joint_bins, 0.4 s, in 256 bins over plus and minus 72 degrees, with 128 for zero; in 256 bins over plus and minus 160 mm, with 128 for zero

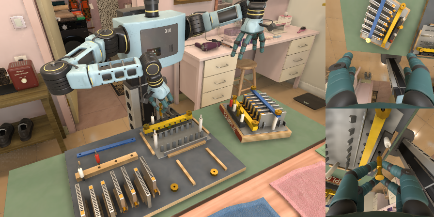R joints 76 61 -80 135 -86 80 53, 315 -117 107, -11 27 -96, -94 -34 1, 7, tips 19 -12 130, 19 11 131, -19 6 128, -19 -5 128. L joints 116 60 -88 110 -69 108 -36, 407 246 292, 0 0 -100, 0 -100 0, 112, tips 19 66 131, 19 -66 131, -19 -66 131, -19 66 131. Torso joints 728. Base. Camera 964 -510 607, -71 43 -56, 53 85 -3

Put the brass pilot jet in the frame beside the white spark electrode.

124 128 125 128 122 125 127 0 128 128 128 128 128 128 128 128 128 128 128 128 128 128 128 128 128 128 128 255 128 128 128 128 128 128 128 128 128 128 128 128 128 128 128 128
